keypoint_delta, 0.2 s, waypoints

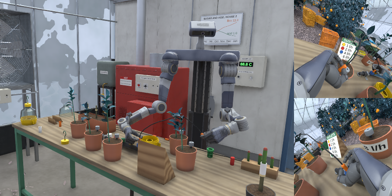R -26 531 1450, 85 32 -42, -43 -6 -90, 14, tips 18 27 107, 17 66 108, 6 45 69, -10 41 62, -21 39 58. L 315 440 1281, -78 44 43, 49 0 87, 1, tips 20 -35 105, 19 -57 108, 6 -45 63, -10 -43 56, -22 -42 50. Base. Camera 624, 0 18 98, 100 -3 0

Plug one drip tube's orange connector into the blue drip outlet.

R500492499501497500505501508t500501499i500500500m500499505r500500502l500500501 L500500500499501496503501504t503477486i506523481m500500500r500499499l500500500 B500500500
